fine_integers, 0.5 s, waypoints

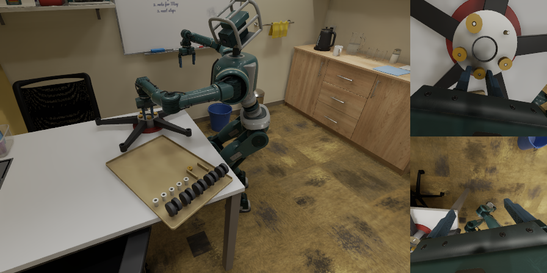R 368 -401 232, 1 0 -100, -70 -72 0, 110. L 521 155 85, 0 0 -100, -89 -46 0, 33. Base. Camera 84 1297 733, 8 -83 -56, -100 -9 -1
36774,-40092,23173,-29097,11803,-142,11000,52134,15497,8452,-26823,16347,-7,3299,0,0,0

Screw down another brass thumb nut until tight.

36793,-40099,23207,-29166,11595,-122,11000,52090,15421,8449,-31336,-1804,10,3299,-21,17,-1
